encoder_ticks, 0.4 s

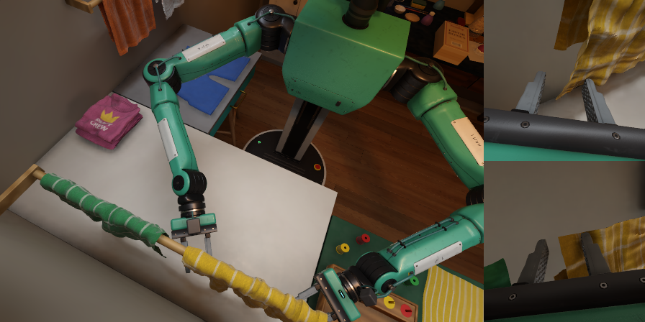R joints 76 38 -84 85 -148 15 -132, 822 -110 991, 79 57 -25, -59 81 -1, 42. L joints 85 43 -97 85 47 -5 41, 815 156 993, 75 -61 -26, -63 -78 0, 47. Torso joints 598. Base. Camera 871 -35 1664, -48 -14 -87, -42 90 9
2909,2484,1087,3016,365,2214,546,42,3010,2543,939,3016,2580,1995,2514,47,598,0,0,2048

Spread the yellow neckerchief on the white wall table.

2896,2480,1103,3022,351,2223,551,34,2983,2546,977,3029,2558,1977,2510,39,598,0,0,2048
